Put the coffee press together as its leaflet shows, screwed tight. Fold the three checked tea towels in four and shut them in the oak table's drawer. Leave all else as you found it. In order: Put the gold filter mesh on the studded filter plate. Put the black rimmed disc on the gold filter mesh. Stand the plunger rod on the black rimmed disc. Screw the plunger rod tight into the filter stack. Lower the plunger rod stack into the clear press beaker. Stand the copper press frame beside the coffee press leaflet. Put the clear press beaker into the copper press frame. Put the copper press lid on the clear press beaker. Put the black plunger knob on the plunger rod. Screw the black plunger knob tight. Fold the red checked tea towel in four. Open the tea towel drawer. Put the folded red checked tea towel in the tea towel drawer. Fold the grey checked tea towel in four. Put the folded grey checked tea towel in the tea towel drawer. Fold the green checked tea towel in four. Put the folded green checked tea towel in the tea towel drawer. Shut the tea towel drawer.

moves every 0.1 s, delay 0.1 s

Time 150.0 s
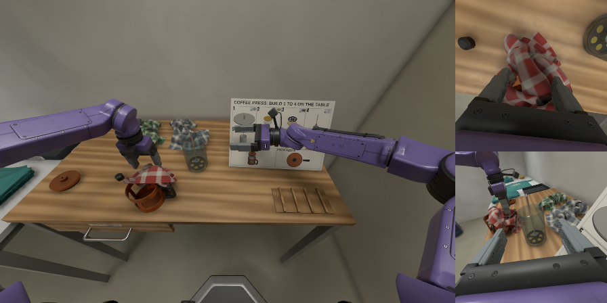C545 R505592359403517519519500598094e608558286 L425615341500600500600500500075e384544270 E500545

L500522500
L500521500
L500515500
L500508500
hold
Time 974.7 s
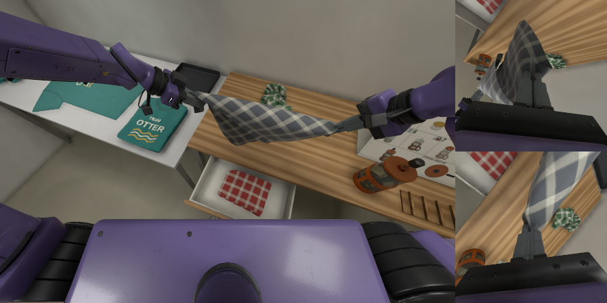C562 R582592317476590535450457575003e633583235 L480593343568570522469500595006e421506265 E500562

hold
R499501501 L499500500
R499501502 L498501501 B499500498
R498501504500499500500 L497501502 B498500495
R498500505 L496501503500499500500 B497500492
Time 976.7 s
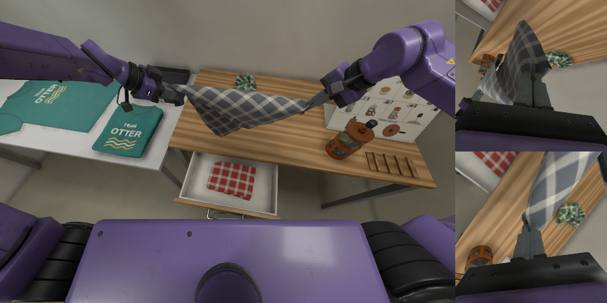C562 R565592341472591531438458567003e630555257 L460593351563570532455500589006e416507264 E500562

R475500525501494501500 L474501503500494500500 B488500475
R474500525501494501500 L474501503500494500500e492501495 B489500475
R474501524501495500500 L474501503500494500500e491501495 B490500476
R475501523500495500500 L474501503500495500500e491501495 B490500477
R475501522500495500500 L475501502500495500500e493500495 B490500479
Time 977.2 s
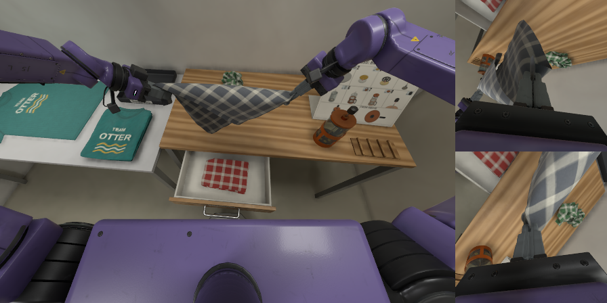C562 R554592352468591528433458561003e622546269 L449593353560570538447500585006e414508262 E500562

R475501520500495500500 L476501500500495500500e495500495 B491500480
R476500518501495500500 L477500498500495500500 B492500482
R478501517501495500500 L478501498500495500500 B493500484
R479501515501495501500 L480501499500495500500e502498496 B494500486
R480501513501496501500 L482501498500496500500e504498497 B495500488
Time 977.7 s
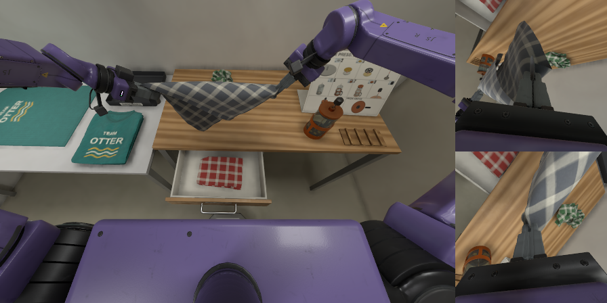C562 R544592360467591526429458556003e613542279 L439593353557570542441500581006e411508260 E500562

R482502511500497500500 L484501498499497500500 B496500490
R485501509500497500500 L486501497500497500500 B496500492
R488501506500497500500 L488500497 B497500495
R490501504 L490501496500498500500
R491500502 L492500496500498500500
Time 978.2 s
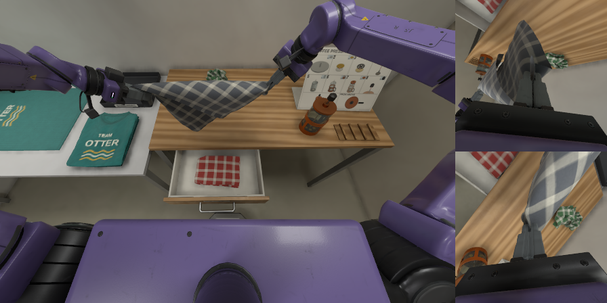C562 R537592364465591524426458552003e608541285 L433593352555570545437500578006e412507259 E500562

R493501502500499500500 L494501497
R495501502 L495501498
hold
hold
hold
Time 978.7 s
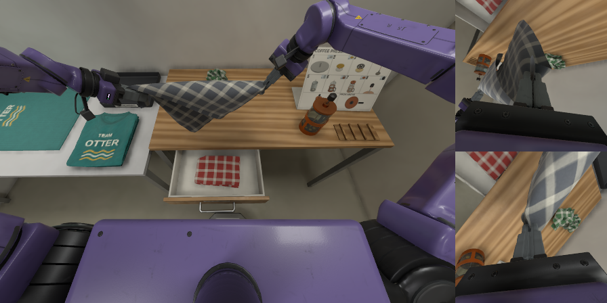C562 R535592365465591523425458551003e606541286 L431593350554571545436500577006e412507257 E500562

L500500500
R501501500
hold
hold
hold
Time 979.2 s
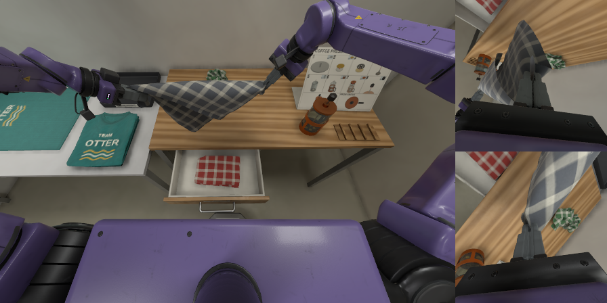C562 R535592365465591523425457551003e606541286 L431593350554571545436500577006e412506257 E500562

hold
hold
hold
hold
hold
hold
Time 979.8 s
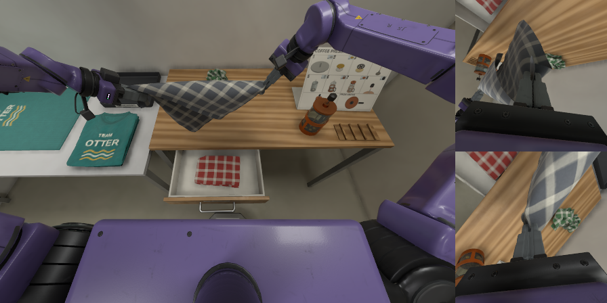C562 R535592365465591523425457551003e606541286 L431593350554571545436500577006e412506257 E500562

hold
hold
hold
hold
hold
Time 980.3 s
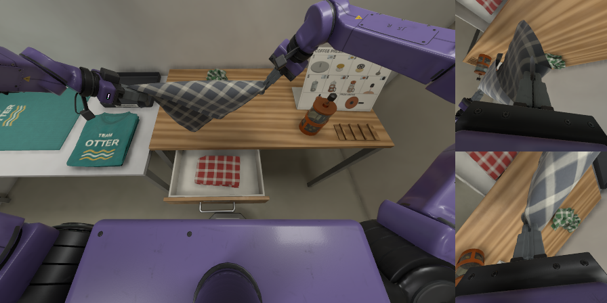C562 R535592365465591523425457551003e606541286 L431593350554571545436500577006e412506257 E500562

hold
hold
hold
hold
hold
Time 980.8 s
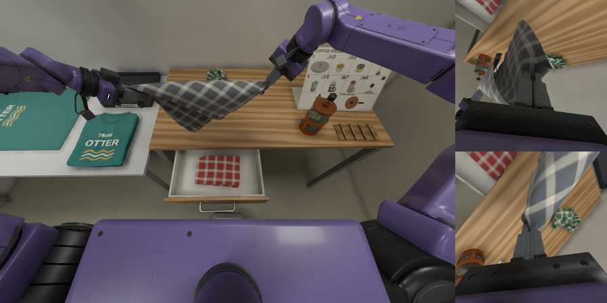C562 R535592365465591523425457551003e606541286 L431593350554571545436500577006e412506257 E500562

hold
hold
hold
hold
hold
hold
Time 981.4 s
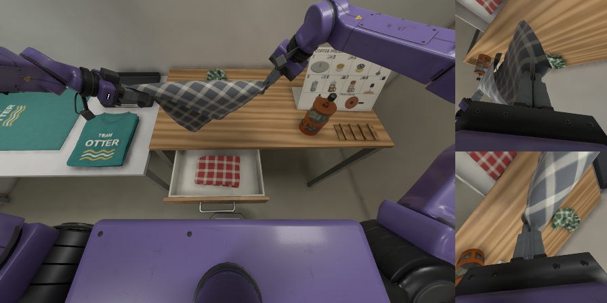C562 R535592365465591523425457551003e606541286 L431593350554571545436500577006e412506257 E500562

hold
hold
hold
hold
hold
hold
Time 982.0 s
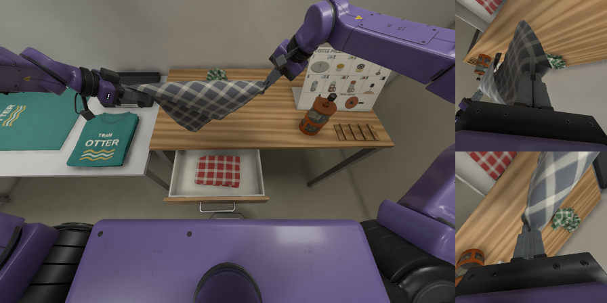C562 R535592365465591523425457551003e606541286 L431593350554571545436500577006e412506257 E500562

hold
hold
hold
hold
hold
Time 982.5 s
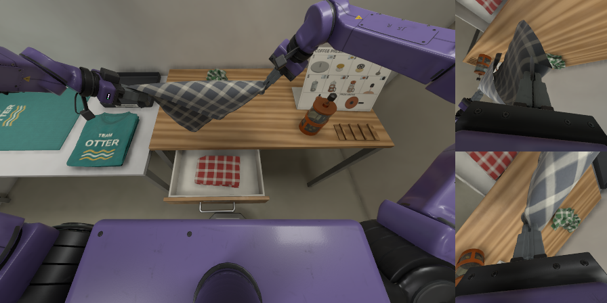C562 R535592365465591523425457551003e606541286 L431593350554571545436500577006e412506257 E500562

hold
hold
hold
hold
hold
hold
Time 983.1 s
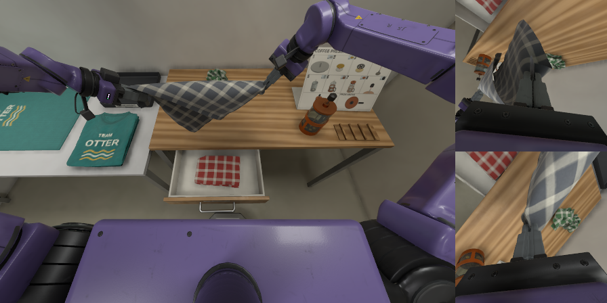C562 R535592365465591523425457551003e606541286 L431593350554571545436500577006e412506257 E500562

hold
R499502504 L499502506e505500508
R499504509 L498504513e510501517
R498508517 L495508525e516505531
R497512524 L493512535e519510540
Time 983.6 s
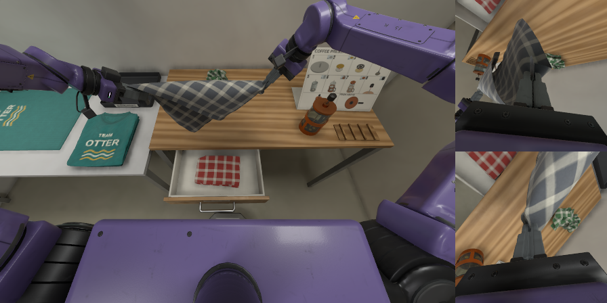C562 R534593367465591523425458551003e605541287 L430593353554571545436500577006e414507260 E500562

R496516528 L492516543500499500500e517517546
R497519528 L493519544
R498522522501499500500 L494522536
R499525514501499499500 L495525524
R500529503 L498529510
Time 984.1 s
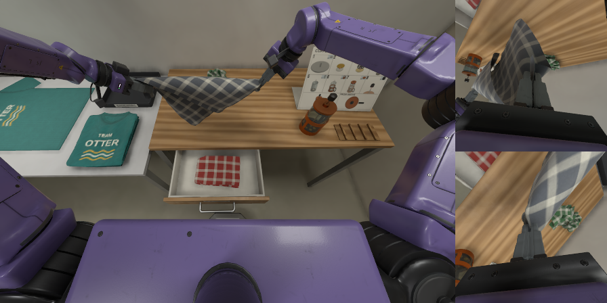C562 R533600377464591523425458551003e599544293 L428601369554571545436500577006e420513277 E500562

R502533495 L500532501
R504535488 L502534495
R505532484 L503532491e486510505
R505526480 L503526487
R504519476 L503519482
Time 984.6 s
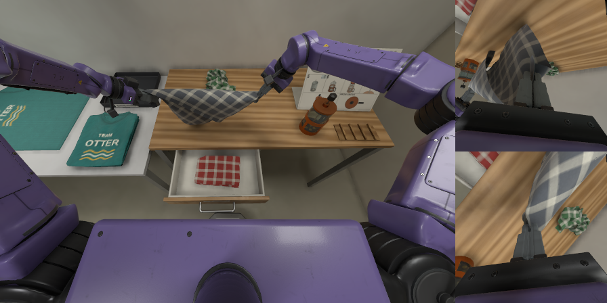C562 R534613374465591523425458550003e601549294 L428614370554571546436500577006e416520283 E500562

R502513470 L502513473
R501509465 L501509465
R501508459 L501507458e485489476
R501507456 L500506454e483489472
R500506455 L500507452e483490470
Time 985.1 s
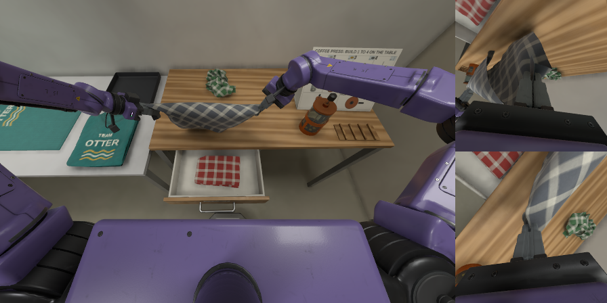C562 R535618361465591524425458550003e609550288 L429619357554571546435499576006e410518278 E500562

R500506455 L499507451e485491470
R499507457 L499507454e486493472
R500508460 L499507458
R500509466 L500509466e493496484
R500512472 L500512474e498498494
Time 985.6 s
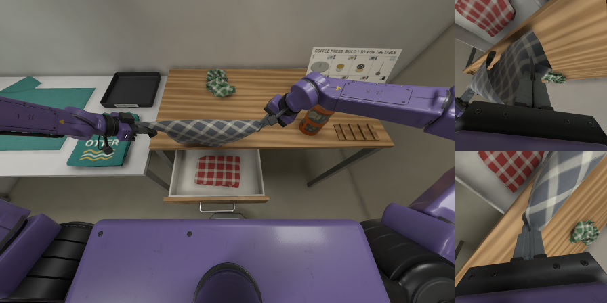C562 R535621342465591524425458550003e617550280 L429622337554571546435499576006e403514266 E500562

R500516479 L499516484
R500521485 L499521491
R500527489 L499527495
R500530491 L499531497
R500532493 L499532497
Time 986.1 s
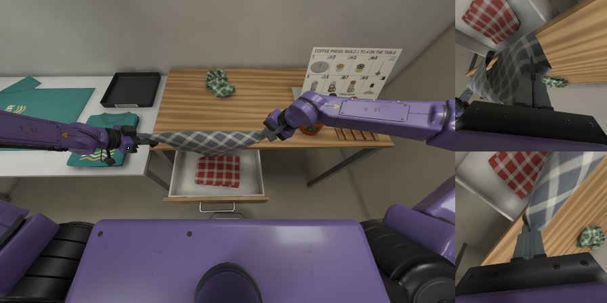C562 R534629334465591523425458550003e619552277 L428630331554571546436500577006e399517265 E500562

R500530495 L499529498
R501524497 L500523499
R501517498 L500516500e487515502
L500509500
hold
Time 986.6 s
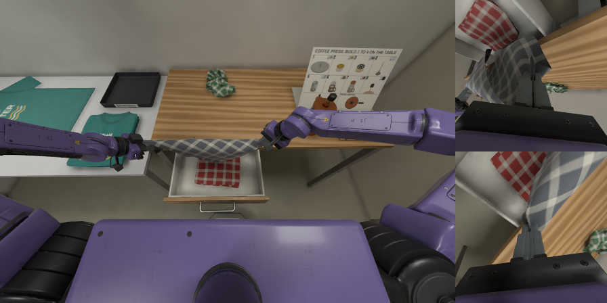C562 R534639332465591523425458550003e619555279 L428640330554571546436500577006e391526269 E500562

R500501500
hold
hold
hold
hold
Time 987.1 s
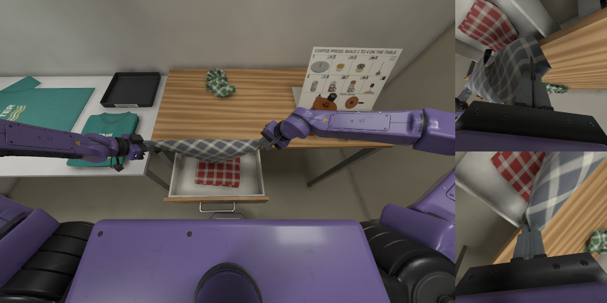C562 R534640332465591523425458550003e619555279 L428641330554571546436500577006e390527269 E500562

hold
hold
hold
hold
hold
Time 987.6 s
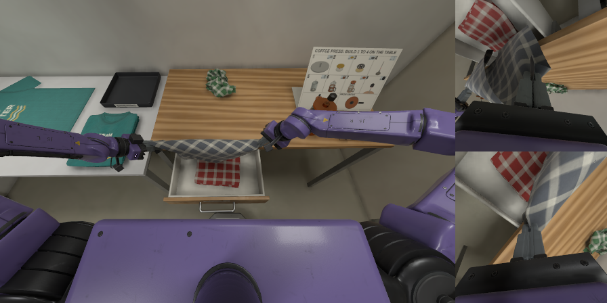C562 R534640332465591523425458550003e619555279 L428641330554571546436500577006e390527269 E500562

hold
hold
hold
hold
hold
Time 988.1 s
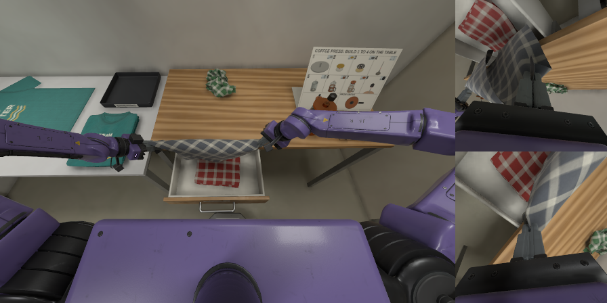C562 R534640332465591523425458550003e619555279 L428641330554571546436500577006e390527269 E500562

hold
hold
hold
hold
hold
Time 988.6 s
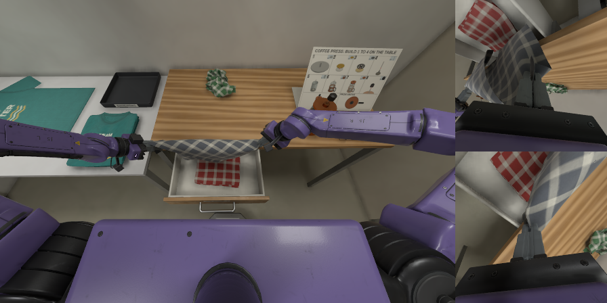C562 R534640332465591523425458550003e619555279 L428641330554571546436500577006e390527269 E500562

hold
hold
hold
hold
hold
hold
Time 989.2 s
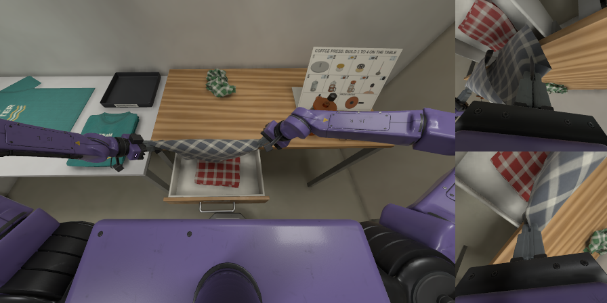C562 R534640332465591523425458550003e619555279 L428641330554571546436500577006e390527269 E500562

hold
hold
hold
hold
hold
